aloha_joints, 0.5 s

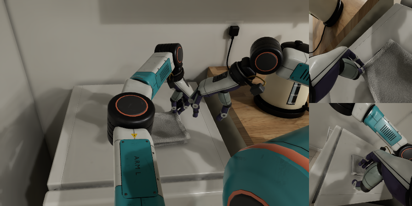R joints 109 36 -83 100 102 -64 -1, 534 1 157, 0 0 -100, 39 92 0, 50, tips 15 15 122, 21 80 123, 4 80 123, -13 80 120, -28 82 106. L joints 104 9 -95 38 110 -78 -61, 702 54 48, 7 32 -95, -6 95 31, 0, tips 17 -46 121, 21 -60 122, 2 -49 124, -12 -50 119, -27 -52 106. Torso joints 275. Camera -15 226 603, 80 -11 -58, -11 -99 3
[1.815, 0.155, -1.657, 0.664, 1.926, -1.368, -1.063, 0.00, 0.017, -0.046, 0.121, 0.021, -0.060, 0.122, 0.002, -0.049, 0.124, -0.012, -0.050, 0.119, -0.027, -0.052, 0.106, 1.910, 0.627, -1.448, 1.751, 1.780, -1.124, -0.020, 0.54, 0.015, 0.015, 0.122, 0.021, 0.080, 0.123, 0.004, 0.080, 0.123, -0.013, 0.080, 0.120, -0.028, 0.082, 0.106, 0.275]

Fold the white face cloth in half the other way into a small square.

[1.814, 0.098, -1.688, 0.627, 1.888, -1.396, -1.069, 0.00, 0.018, -0.067, 0.110, 0.021, -0.052, 0.120, 0.005, -0.041, 0.119, -0.012, -0.051, 0.119, -0.028, -0.053, 0.107, 1.910, 0.627, -1.448, 1.751, 1.779, -1.123, -0.019, 0.54, 0.015, 0.015, 0.122, 0.021, 0.080, 0.123, 0.004, 0.080, 0.123, -0.013, 0.081, 0.120, -0.028, 0.082, 0.107, 0.275]
